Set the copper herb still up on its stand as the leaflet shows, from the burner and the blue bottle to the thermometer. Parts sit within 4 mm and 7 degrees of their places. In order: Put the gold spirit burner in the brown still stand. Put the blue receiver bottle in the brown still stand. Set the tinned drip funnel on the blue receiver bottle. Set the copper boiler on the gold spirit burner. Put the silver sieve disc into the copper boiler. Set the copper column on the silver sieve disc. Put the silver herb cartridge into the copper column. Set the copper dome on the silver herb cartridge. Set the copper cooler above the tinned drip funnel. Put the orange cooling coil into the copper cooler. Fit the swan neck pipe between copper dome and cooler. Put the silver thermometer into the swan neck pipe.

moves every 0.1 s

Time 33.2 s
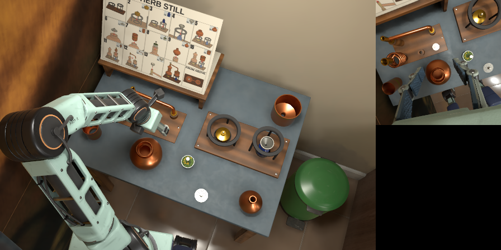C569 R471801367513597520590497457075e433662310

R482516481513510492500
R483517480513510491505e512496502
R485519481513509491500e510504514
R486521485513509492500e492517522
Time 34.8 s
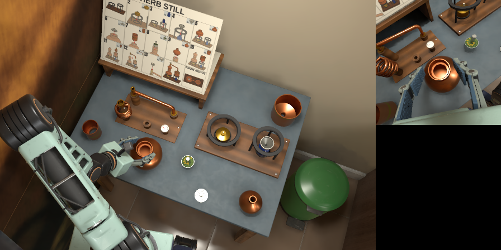C569 R461825357545576547572500431074e419684326

R503514503
R502511503
R502506502
hold
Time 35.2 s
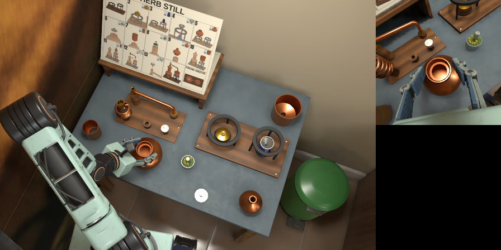C569 R462830358545576547572500431071e418690329

hold
R500500499500500500460
R500500499500500500460
R499500500500500500460
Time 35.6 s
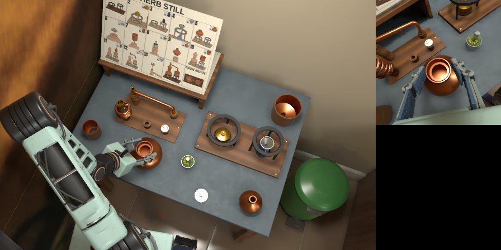C569 R462830358545576547572500431059e418690329

R500500500500500500460
R500500500500500500490
R500500500500500500490
R500500500500500500490
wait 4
R500494500
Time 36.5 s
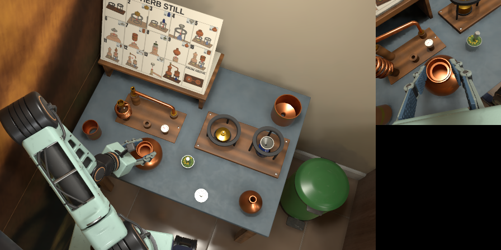C569 R462830358545576547572500431058e418690329

R501485501
R505472506
R510462511500501500500e516462478
R518458519e522461477
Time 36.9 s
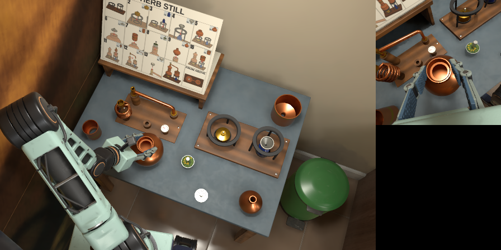C569 R463821360545576547572500431058e423678323

R524461525501501500500e525468481
R529465531501502500500e525476485
R531468534e522482489
R533471534501501500500e519488493
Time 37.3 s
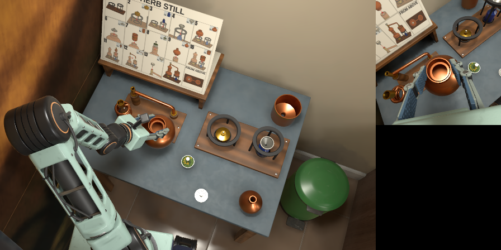C569 R476803373545577545571500429058e434666316

R535475531501501499500e517492498
R540476528501502499500e518494500
R544478523e519496502
R549482514501501500500e525495503
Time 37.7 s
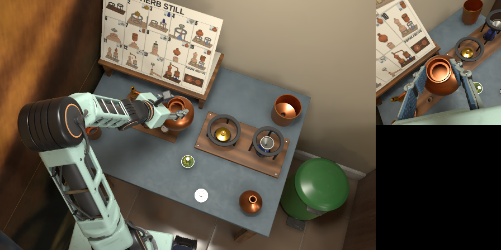C569 R494793386547577544569500428058e442663316

R551487504501501500500e533494503
R551493493501501500500e541494501
R551498485500502500500e545495499
R549506481e549499501
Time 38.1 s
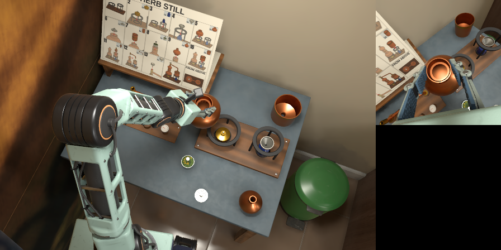C569 R517790384547576544568501426058e459661317

R546515480500501500500e548505505
R535526485500501500500e546513511
R524531490e540519515
R512526495500501500500e526518515
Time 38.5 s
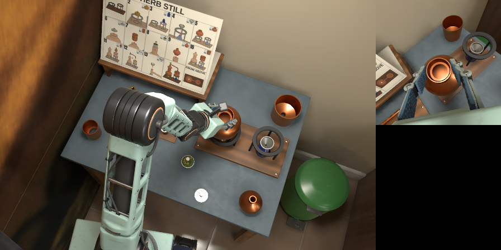C569 R533800378548576543566501425058e479666321

R503517498e513513511
R500508499
hold
hold
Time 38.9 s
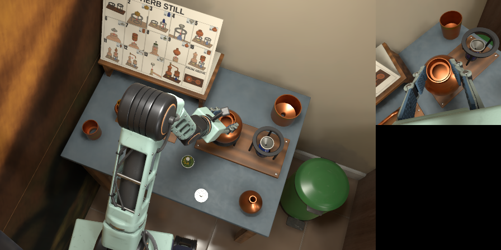C569 R534806377548576543566501425058e483669324

hold
R499502499500500499500
R499505500
R499507500
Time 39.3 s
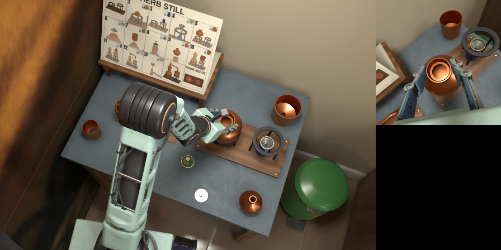C569 R534807378549576543566500425058e483670325

R500507500
R500506500
R500505500
R500503499
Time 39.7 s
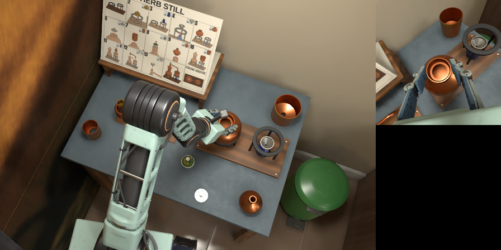C569 R534810378549576543566500425058e484673328

hold
hold
hold
R500500500500500500519
hold
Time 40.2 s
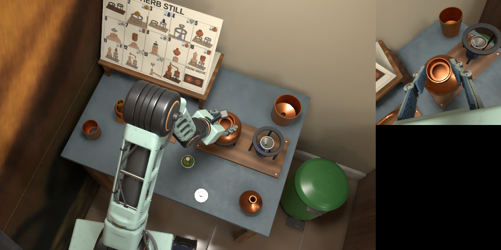C569 R534810377549576543566500425060e484673328

hold
hold
R500500500
hold
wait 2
